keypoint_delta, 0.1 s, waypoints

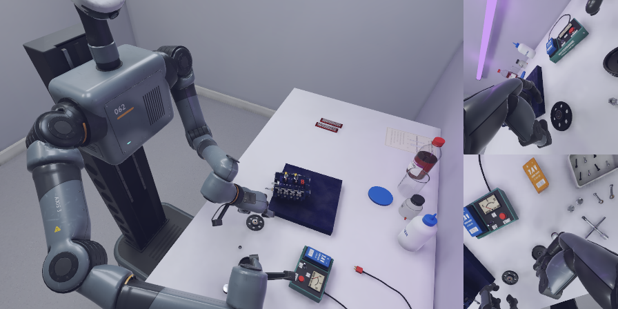R 56 729 319, 7 42 91, -5 91 -42, 0, tips 24 43 81, 23 47 124, 6 44 75, -13 40 67. L 83 779 500, 13 94 32, -99 10 11, 21, tips 17 -20 108, 26 -72 109, 6 -44 75, -13 -40 67. Camera 832, 0 71 71, 100 0 0

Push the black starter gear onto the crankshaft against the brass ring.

R500500500500500500500500500t501502500i500501500m500500500r500500500 L501522500496501499505499498t500500500i500501500m500500500r500500499
